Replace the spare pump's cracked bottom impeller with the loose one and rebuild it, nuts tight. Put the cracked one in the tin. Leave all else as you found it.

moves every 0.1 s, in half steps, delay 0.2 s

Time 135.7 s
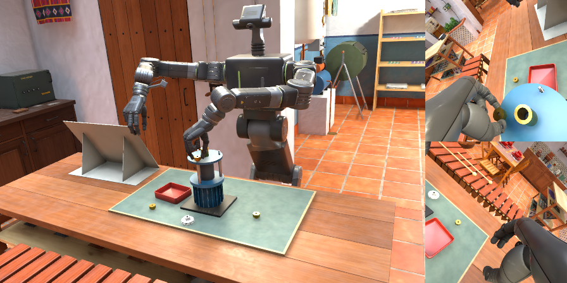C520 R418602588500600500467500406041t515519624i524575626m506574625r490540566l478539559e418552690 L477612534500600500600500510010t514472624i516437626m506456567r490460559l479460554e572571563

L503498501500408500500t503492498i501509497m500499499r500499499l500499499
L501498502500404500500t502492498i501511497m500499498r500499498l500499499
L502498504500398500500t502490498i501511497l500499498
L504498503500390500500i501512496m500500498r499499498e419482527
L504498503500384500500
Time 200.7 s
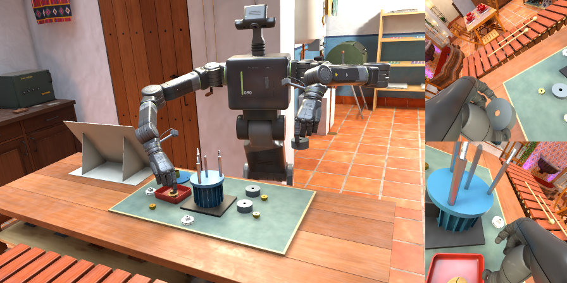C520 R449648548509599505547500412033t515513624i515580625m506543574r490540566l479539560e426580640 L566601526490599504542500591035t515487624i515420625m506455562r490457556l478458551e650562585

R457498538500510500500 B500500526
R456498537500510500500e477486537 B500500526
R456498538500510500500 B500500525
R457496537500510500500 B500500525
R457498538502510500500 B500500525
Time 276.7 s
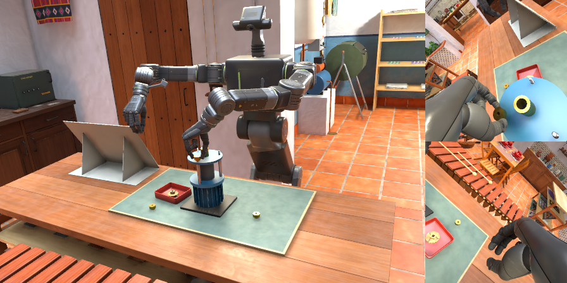C520 R418601588500600500467500406011t515534624i524560625m506560625r490540566l479539560e417559689 L477612534500600501597500474011t516472624i516436625m506455562r490457556l478458550e565571566

L504496503501414502500t500501499i500498500
L502494504500412500500
L502494504500414500500e510478497
L502496504500406500500i500501500e488508504
L501498502500398500500t500501500i500501500m500501502r500501502l500501501e465524511
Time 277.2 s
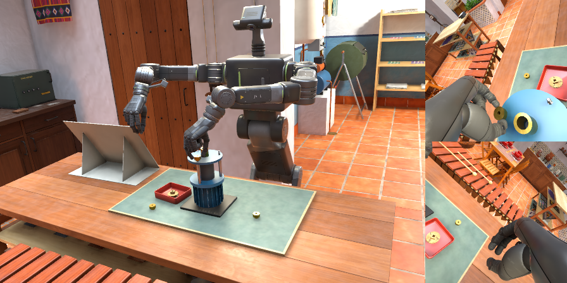C520 R419601588500600500467500406011t515534624i524560625m506560625r490540566l479539560e417559689 L477611533501600500593499537014t516473623i516433625m506455562r490457556l478458550e575567562

L501498502500390500500i500499501m500501506r500502504l500501503
L503500501500386500500t499502501i499498501m500501509r500503506l501502507
L503498501498382501500t499498501i499503500m500501510r500502509l501502508
L504500503499382498500i500505500
L503500505499410498500t500495500i501506500r500500504
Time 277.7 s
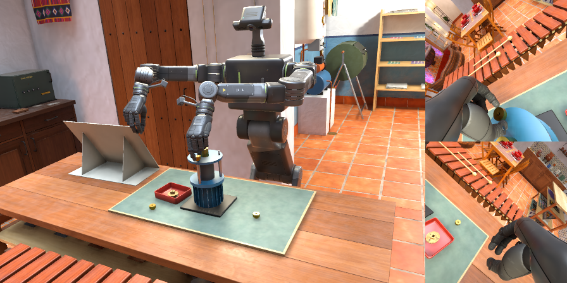C520 R418601588500600500467500406011t515534624i524560625m506560625r490540566l479539560e417559689 L477611533500600501536499593015t516474624i516432626m506456568r490459559l478460554e566568565

L503500505501454497500t500495500
L505500502i500501499
Lt500497499i500506498
L505500502500528500500t501493498i501511497m500500498r500500498l501500498
L505500502500574500500t501489496i502514496m500500497r500500497e571502458
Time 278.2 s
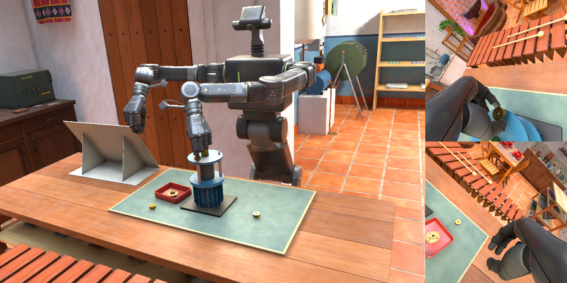C520 R418601588500600500467500406011t515534624i524560625m506560625r490540566l479539560e417559689 L477612534500600500476500597010t515471625i516435626m506457574r490460566l478461560e550567574

L505500502500606500500m500500497l501500497
L506500504503618501500t500489497m500500497r500500497l501500497
L504498503503614501500t499489497m500500497r500500497e582512471
L504498503501610502500m500500497l500500498
L504498503501602502500t498490497m500500497r500500497l500500498e541508489
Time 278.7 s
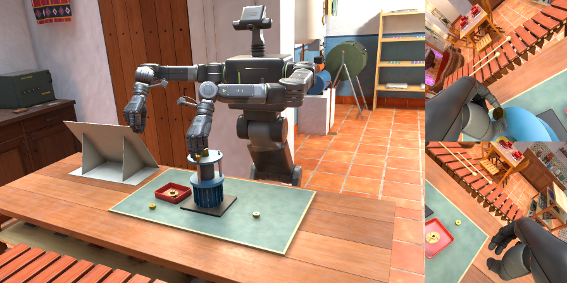C520 R419601588500600500467500406011t515534624i524560625m506560625r490540566l479539560e417559689 L477612534501600500548499588008t517470624i516437625m507457571r490460562l479461556e566569565

L503498501501598502500
L504498500501592502500m500500497r500499497l500499498
L504498500501590502500
L504498498501590502500t499489497i501512497m500500497r500499498l500499498e450504516
L502498499501582502500t500492498i501508498
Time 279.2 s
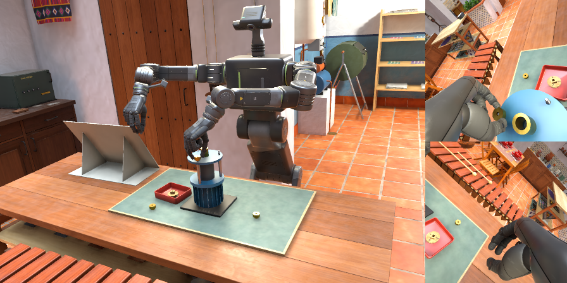C520 R418601588500600500467500406011t515534624i524560625m506560625r490540566l479539560e417559689 L477612534501600500596499528009t516471624i516437625m507457567r490460559l479461553e575572562

L503498501501552502500t500498500i501502500m500500501r500500501l500500501
L503498501500512500500t499500500i500499500
L503496501500464500500t499501500i500498500
L504496500500430500500t499501500i500498500e559498480
L505496502501414502500t499502500i500497500
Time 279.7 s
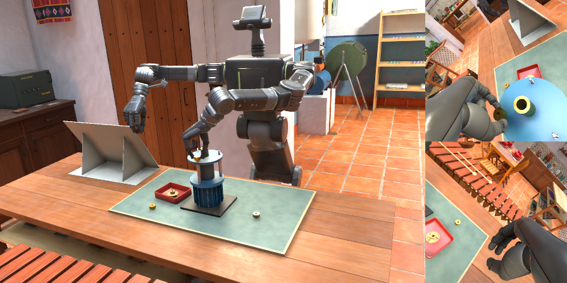C520 R418601588500600500467500406011t515534624i524560625m506560625r490540566l479539560e417559689 L477612534501600500598499479011t517472624i516436626m507457566r490459559l478460553e565572566

L504494503501412502500i500497500
L500496504500412500500e508498498
L499496503500404500500m500500501e483518506
L499498503500394500500i500499500m500500504r500501503l500500502
L503498501500386500500m500500506r500502503
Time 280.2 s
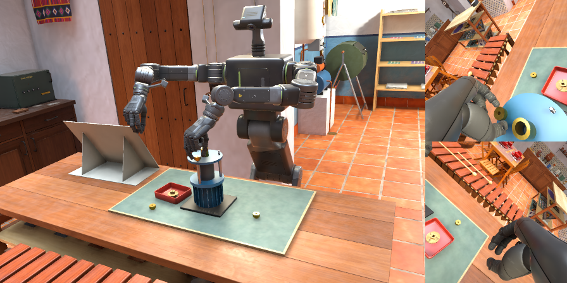C520 R418601588500600500467500406011t515534624i524560625m506560625r490540566l479539560e417559689 L477611534501600500586500551015t515475624i516432626m507456566r490459559l478460553e576570562

L503500501500384500500t499498500i499502500m499500507r500500507l501501506
L503502501500382500500t499495500i499505500
L504500503499384498500t500495500i500506500e391480554
L504500504499414498500t500495500i500506500l500500501e411470546
L504498504499458498500t501497499i501504499
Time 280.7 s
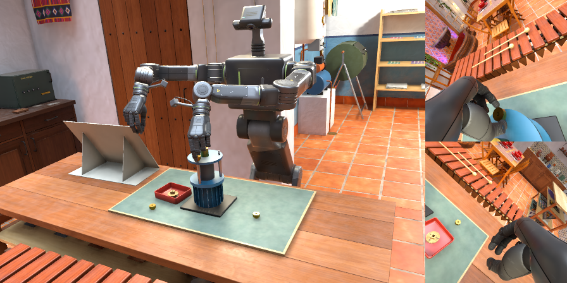C520 R418601588500600500467500406011t515534624i524560625m506560625r490540566l479539560e417558689 L477612533499600500504500600012t514472625i515434626m506457574r490460566l479461559e560571568

L508498503t501494498i501509497m500500498r500500497l500500498
Lt501490497i501512496m500500497
Ll501500497
L504498504502514499500t500489497i501511497m500500497r500500497
L502498504502556499500i502511497m500500497l501500497
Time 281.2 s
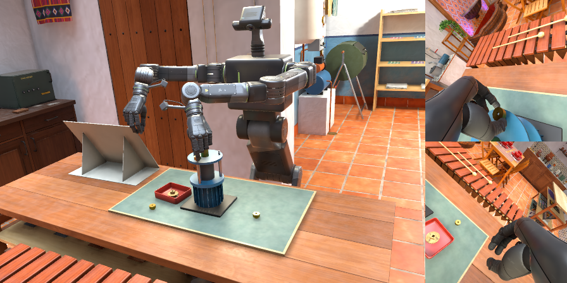C520 R418601588500600500467500406011t515534624i524560625m506560625r490540566l479539560e417559689 L477612533499600499476500597009t516470624i515436625m506457572r490460564l479461558e550567574

L504498503502596499500m500500497r500500497
L506498504502616499500m500500497r500500497l500500498
L505498502502616499500m500500497l500500498e589514467
L504498503501610502500t499490497m500500497r499500497l500500498
L504498503501606502500e553506485
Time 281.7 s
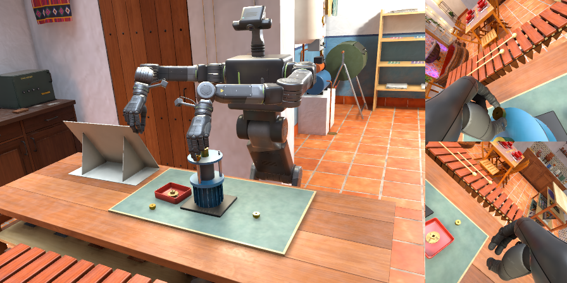C520 R419601588500600500467500406011t515534624i524560625m506560625r490540566l479539560e417559689 L477612534501600500540500592008t516469624i516436626m506456568r491460560l479461554e564569566

L504498500501600502500t498490497m500500497r499499498l500499499
L504496498501594502500
L504496498501592502500
L504496498501592502500m500499499r500499499l500499499e460506513
L503496496501590502500i501510497
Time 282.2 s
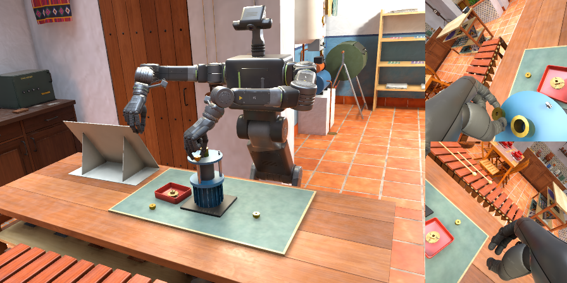C520 R418601588500600500467500406011t515534624i524560625m506560625r490540566l479539560e417559689 L477612534501600500596499527008t516469624i516437625m506456564r490459557l479460552e575572562

L503496496501566502500t499496499i500505499
L502496499499532503500t499500500i500499500m500501501r500501501l500501501
L504494498499484503500t499501500
L504494498501442502500i500498500e553500481
L504496500501418502500t498501500i500497500
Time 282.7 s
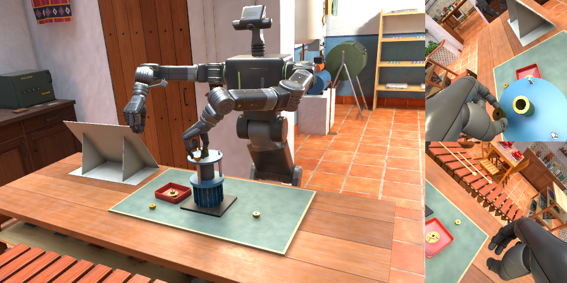C520 R418601588500600500467500406011t515534624i524560625m506560625r490540566l479539560e417559689 L477612534501600500597499476010t518472624i515436626m506456563r490459557l478459552e564572566

L504494503501412502500t499503500i500497500
L501496506501412502500e521488494
L500494504500410500500i500498500m500500504r500500502l501500502e495510503
L499496503500400500500t499501500m500500506l501501504e467518510
L500498500500388500500m500500506r500499505l501501503
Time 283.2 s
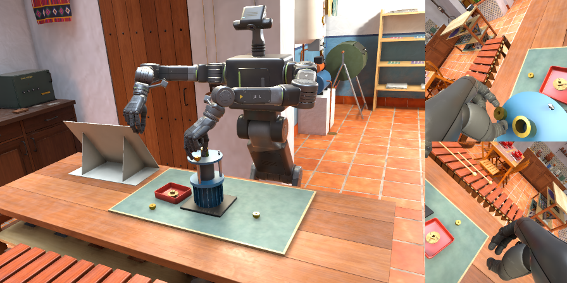C520 R419601588500600500467500406011t515534624i524560625m506560625r490540566l479539560e417559689 L477611534500600500589500545015t516474624i516432626m506457564r490460558l478460552e576570562

L502500499500384500500m500500502r500500504
L504502500500382500500t499495500i499505500m500500505r500500506l500500504
L504502503499382498500e391482550
L504500503499398498500t500495500i500506500e397470553
L504498503499442498500t500496500i500505500
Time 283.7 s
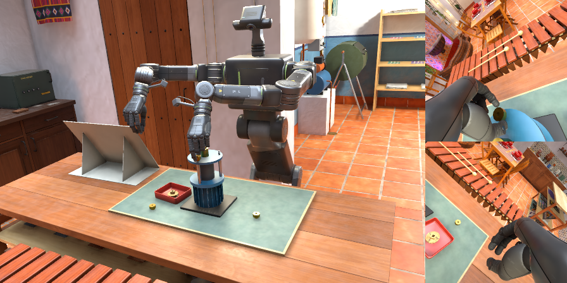C520 R418601588500600500467500406011t515534624i524560625m506560625r490540566l479539560e417558689 L477612533499600500512500599013t515473624i515433626m506457572r490460565l479461558e562571567

Lt501497499i501505498e476482514
L507498501502496499500t501493498i501509497m500500498r500500497l501500498
L507498501502516499500t501490497i502512496m500500497
L504498503500560500500r500500497l501500497
L504498503500598500500t500489497m500500497r500500497l501500497
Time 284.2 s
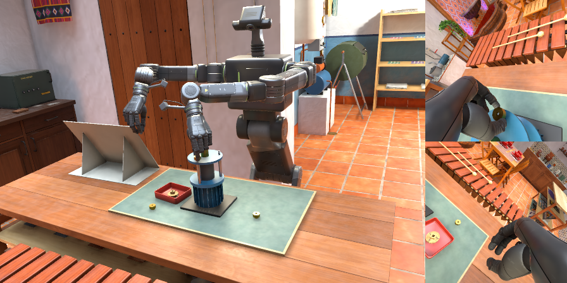C520 R418601588500600500467500406011t515534624i524560625m506560625r490540566l479539560e417559689 L477612533500600500476500597009t515470624i515436625m506457574r490460566l479461559e550566574

L505496502501616502500m500500497r500500497
L505498502501616502500m500500497r500500497l500500498e583512466
L504498503501610502500m500500497r500500497l500500498
L503496501501604502500
L503496501501598502500m500500497r500499497l500499498
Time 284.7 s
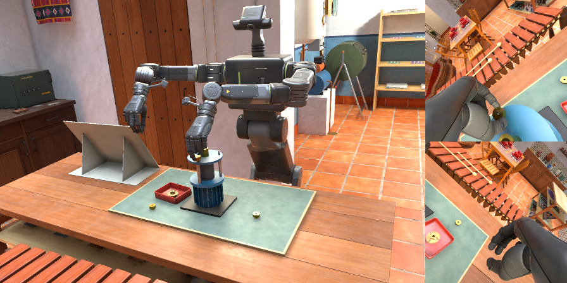C520 R419601588500600500467500406011t515534624i524560625m506560625r490540566l479539560e417559689 L477612534501600500559500581008t516470624i515436625m506457568r490460561l479461555e569569564

L503496501501594502500
L503496501501592502500m500500497
L503498501501592502500m500499498r499499499l500499499e455504513
L502496499501588502500t499491498i501509498
L502496499499562503500t500496499i501504499m500500501r500500499
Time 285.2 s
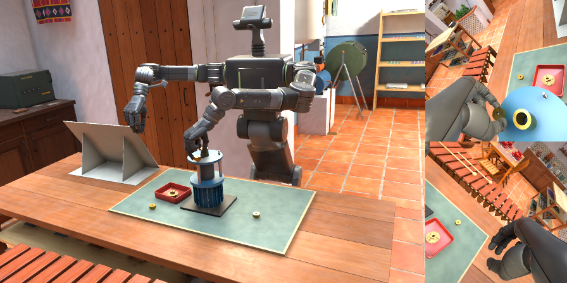C520 R418601588500600500467500406011t515534624i524560625m506560625r490540566l479539560e417559689 L477612534501600500600499509008t516470624i515436625m507457564r490459557l479460552e573573563

Lt499500500i500499500r501501500l500501501
L504496500500478500500t499500500i500498500
L504496500500436500500t499501500i500498500e556498479
L505496502500416500500t499501499i500497500
L502494504500412500500t500502499i500497500
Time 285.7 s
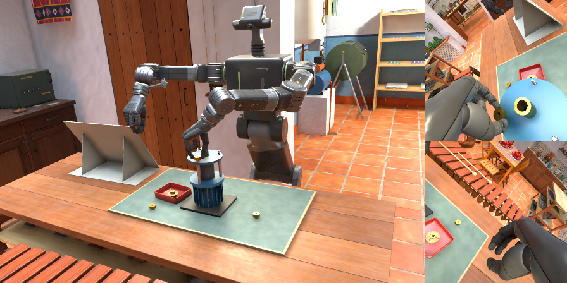C520 R418601588500600500467500406011t515534624i524560625m506560625r490540566l479539560e417558689 L477612533500600500599500486011t517472625i515435625m507456565r491459557l478460552e566573565

L502496504500414500500e513496496
L501496502500410500500t500502500m500500501r500500501e496504502
L501498502500402500500i500499500m500501505r500501503l500500503
L501496502498396501500t499501501m500500506r499499505
L503496501498390501500m500500506r499500504
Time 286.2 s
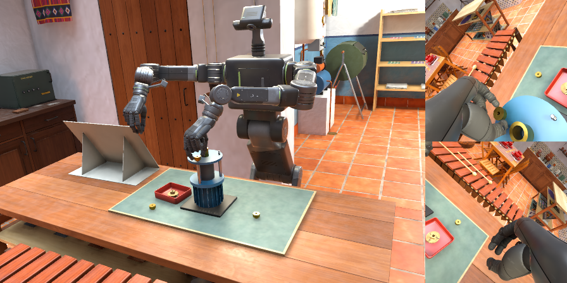C520 R418601588500600500467500406011t515534624i524560625m506560625r490540566l479539560e417559689 L477612534501600500584499553015t516474624i515432625m507456565r491460557l478460552e575571562

L503500501500386500500t499497500i500504500m500499505r499500506l501501505
L503502501500382500500t500494500e392484547
L504502503499394498500t500494500i500505500e393474555
L504498504499436498500t500495500i500505500
Lt500499499i500502499
